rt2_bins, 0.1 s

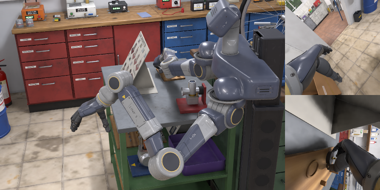R 263 -927 26, -36 -59 -72, 85 -52 0, 29, tips 14 15 125, 15 75 125, 7 43 74, -10 40 66, -21 39 60. L 555 199 243, 5 -8 -100, -98 19 -7, 96, tips 15 12 123, 21 -106 124, 4 -106 125, -13 -107 122, -28 -104 102. Base. Camera 327 1353 900, 3 -91 -42, -100 -2 -4

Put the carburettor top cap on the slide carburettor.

0 128 128 130 128 128 128 218 128 129 127 128 127 127 128 128 128 128 128 128 128 128 128 128 128 128 128 128 128 0 128 128 128 128 128 128 128 128 128 128 128 128 128 128 128 128 128 128
